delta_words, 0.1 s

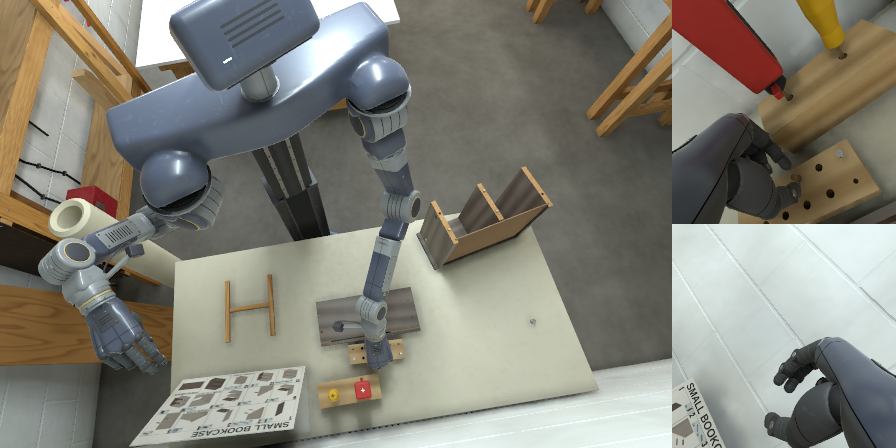R -412 697 36, 23 86 -46, 62 -50 -61, 30, tips 15 24 124, 23 69 125, 6 69 126, -10 40 66, -21 39 59. L 21 1192 55, 0 100 0, -15 0 99, 7, tips 15 -31 125, 15 -62 126, 7 -44 74, -10 -40 66, -21 -39 60. Base. Camera 2031, -7 91 40, 100 8 0

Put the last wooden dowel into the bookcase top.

R right 0 tipaway 0 open 1t500500500m500500500r500500500l500500499 L down 11 tipaway 0 open 1t500501500i500500500m500500500r500500499l500500500 B500500500
